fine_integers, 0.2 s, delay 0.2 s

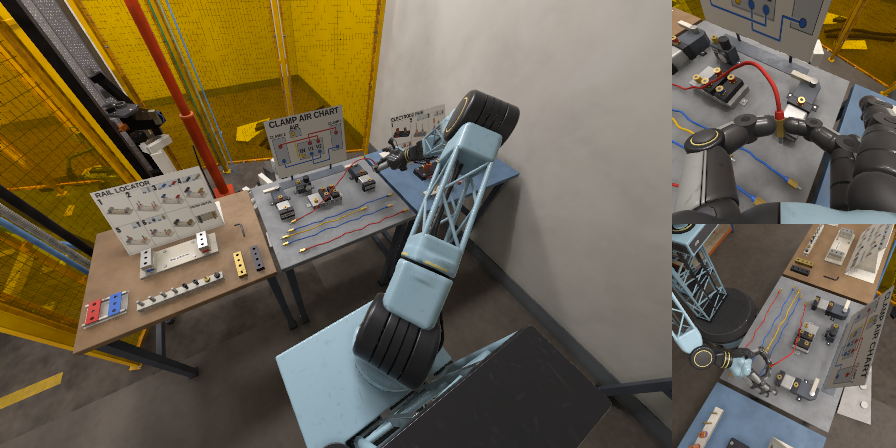R 780 -509 194, 73 31 -61, 39 -92 1, 7, tips 0 -21 158, 30 104 172, 0 9 160, -30 105 171. Camera 7 165 929, 56 -31 -77, -49 -87 0
78044,-50863,19378,-26230,-5448,-12888,704,0,-2112,15845,3034,10407,17164,0,921,16045,-3034,10451,17126

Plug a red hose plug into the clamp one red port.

81512,-51407,17779,-24974,-3020,-16609,0,0,-613,14945,3034,10071,17282,0,-1478,14344,-3034,10082,17373
